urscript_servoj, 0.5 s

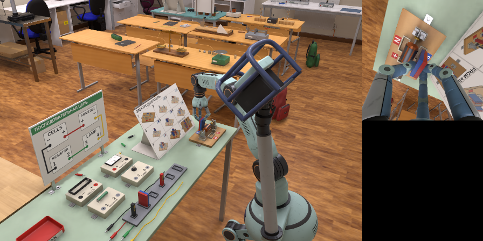R joints 34 25 72 4 77 -32, 453 -298 117, -7 0 -100, 100 -4 -7, 9, tips 0 -24 146, 6 4 146, -4 4 146. Torso joints 120. Base. Camera -204 1185 1054, 40 -76 -51, -88 -47 1
servoj([0.5860, 0.4284, 1.2563, 0.0761, 1.3406, -0.5554])
rq_move(239)
set_thumb([0.000, -0.024, 0.146])
set_index([0.006, 0.004, 0.146])
set_middle([-0.004, 0.004, 0.146])
set_torso([0.120])
set_base([0.000, 0.000, 0.0000])

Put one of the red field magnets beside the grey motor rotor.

servoj([0.5821, 0.4240, 1.2913, 0.0638, 1.3079, -0.5473])
rq_move(224)
set_thumb([0.000, -0.003, 0.136])
set_index([-0.020, -0.012, 0.124])
set_middle([0.020, -0.012, 0.124])
set_base([0.000, 0.000, 0.0001])
